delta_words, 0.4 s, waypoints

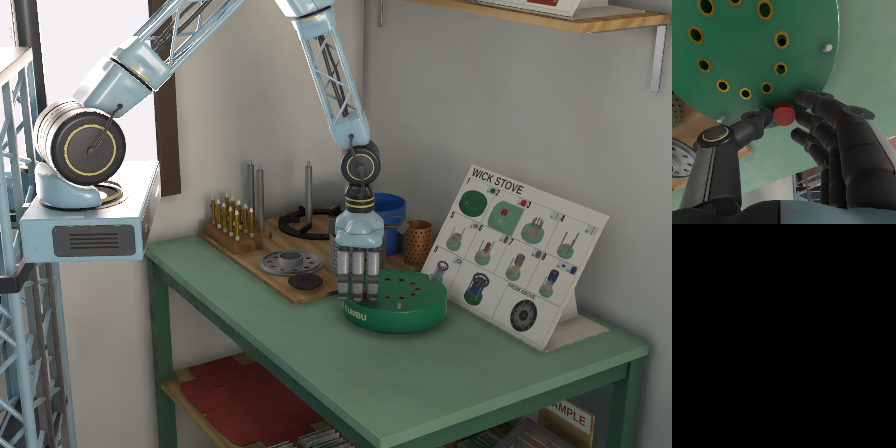R 52 836 1897, 0 100 1, -6 1 -100, 30, tips 0 -28 176, 30 22 177, 0 26 178, -30 22 177. Base. Camera 1717, 0 34 94, 100 -1 0

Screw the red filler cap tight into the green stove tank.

R right 0 cw 1 open 10t500494499i500507500m500506500r500507500 B500500500
